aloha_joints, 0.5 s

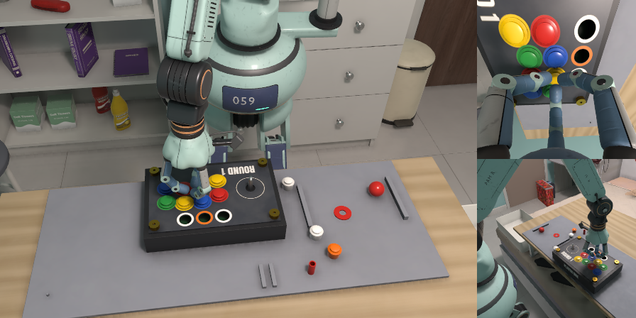R joints 18 29 114 4 27 3, 426 -144 881, 6 -2 -100, 91 -42 7, 9, tips 0 -16 142, 10 5 140, -10 4 140. Torso joints 283. Base. Camera 1059 -87 1583, -71 4 -70, 5 100 1
[0.311, 0.499, 1.992, 0.078, 0.463, 0.054, 0.06, 0.000, -0.016, 0.142, 0.010, 0.005, 0.140, -0.010, 0.004, 0.140, 0.283, 0.000, 0.000, 0.000]

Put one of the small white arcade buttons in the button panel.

[0.019, 0.520, 1.934, -0.013, 0.521, 0.695, 0.27, 0.000, -0.027, 0.146, 0.023, 0.014, 0.146, -0.024, 0.013, 0.146, 0.283, 0.000, 0.000, 0.000]
